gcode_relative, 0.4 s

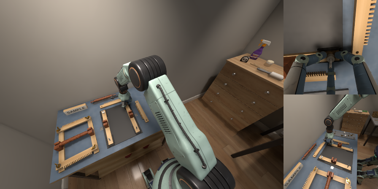R 557 86 33, 0 0 -100, 81 -58 0, 25, tips 0 -21 146, 17 10 146, -17 11 146. Base. Camera 44 177 710, 61 -28 -74, -42 -91 0

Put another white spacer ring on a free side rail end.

G91 G1 X-0.1 Y0.0 Z7.9 A0.0 B0.0 C0.0 S31.6
M100 (thumb) 0.0 0.2 1.0
M100 (index) -0.3 -0.3 0.9
